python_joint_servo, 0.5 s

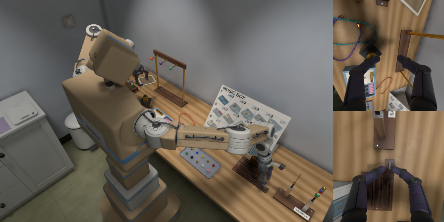R joints 96 57 -124 61 -66 -3 -84, 389 -645 75, 0 -34 -94, -100 -1 0, 15, tips 0 -16 146, 0 15 147. L joints 122 44 -122 122 -66 -5 -10, 416 300 192, 33 1 -95, 94 9 32, 40, tips 0 29 146, 0 -28 146. Torso joints 526. Base. Camera -318 -710 1069, 49 54 -69, 71 -70 -4
right.servo_j([1.675, 1.002, -2.165, 1.061, -1.159, -0.059, -1.470])
right.gripper.move(0.015)
right.move_thumb(0.000, -0.016, 0.146)
right.move_index(0.000, 0.015, 0.147)
left.servo_j([2.126, 0.769, -2.137, 2.126, -1.145, -0.093, -0.183])
left.gripper.move(0.040)
left.move_thumb(0.000, 0.029, 0.146)
left.move_index(0.000, -0.028, 0.146)
torso.move(0.526)
base.move(0.000, 0.000, 0.000)

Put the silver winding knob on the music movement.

right.servo_j([1.558, 0.969, -2.165, 0.982, -1.065, -0.037, -1.462])
right.move_index(0.000, 0.015, 0.146)
left.gripper.move(0.039)
left.move_thumb(0.000, 0.028, 0.146)
